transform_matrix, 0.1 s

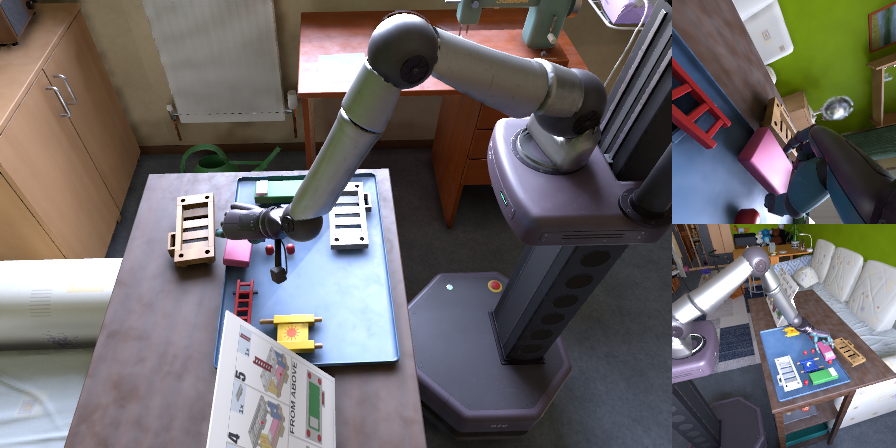R 679 24 34, 17 -50 -85, 98 -3 21, 43, tips 15 7 124, 15 87 126, 6 44 74, -10 40 66, -22 39 60. Base. Camera 478 681 872, -1 -63 -77, -100 2 -1
matrix: 0.134 0.977 0.167 0.679 0.868 -0.035 -0.495 0.024 -0.478 0.211 -0.853 0.034; gripper: 0.043; thumb: 0.015 0.007 0.124; index: 0.015 0.087 0.126; middle: 0.006 0.044 0.074; ring: -0.010 0.040 0.066; little: -0.022 0.039 0.060
base: 0.000 0.000 0.000

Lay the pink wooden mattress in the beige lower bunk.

matrix: 0.134 0.977 0.166 0.679 0.868 -0.035 -0.495 0.024 -0.478 0.210 -0.853 0.033; gripper: 0.035; thumb: 0.015 0.014 0.124; index: 0.015 0.081 0.126; little: -0.021 0.039 0.059
